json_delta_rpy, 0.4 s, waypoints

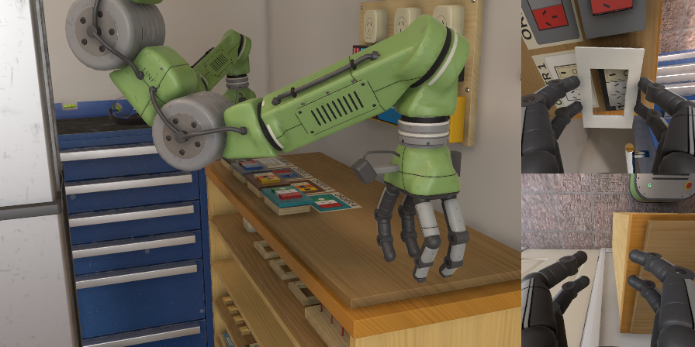R 366 -395 98, 0 0 -100, -3 100 0, 50, tips 18 -33 146, 18 33 147, -18 34 146, -18 -34 147. L 388 499 81, 7 5 -100, -98 17 -6, 69, tips 18 43 147, 18 -42 147, -18 -42 147, -18 43 146. Base. Camera -21 -991 391, 28 93 -25, 95 -30 -2

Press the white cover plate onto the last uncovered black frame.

{"right": {"position": {"x": 0.5, "y": 0.1, "z": -0.1}, "thumb": {"thumb_x": -0.1, "thumb_y": -0.3, "thumb_z": 0.6}, "index": {"index_x": 0.0, "index_y": -0.3, "index_z": 0.0}, "middle": {"middle_x": 0.0, "middle_y": 0.3, "middle_z": 0.0}, "ring": {"ring_x": 0.0, "ring_y": 0.1, "ring_z": -0.1}}, "left": {"position": {"x": -19.4, "y": 4.8, "z": -9.0}, "rotation": {"roll": -0.4, "pitch": -0.4, "yaw": 9.6}, "grip": 0.43, "thumb": {"thumb_x": 0.0, "thumb_y": -8.6, "thumb_z": -0.9}, "index": {"index_x": 0.0, "index_y": 13.8, "index_z": -1.8}, "middle": {"middle_x": 0.0, "middle_y": 12.8, "middle_z": -1.3}, "ring": {"ring_x": 0.0, "ring_y": -14.2, "ring_z": -1.7}}}
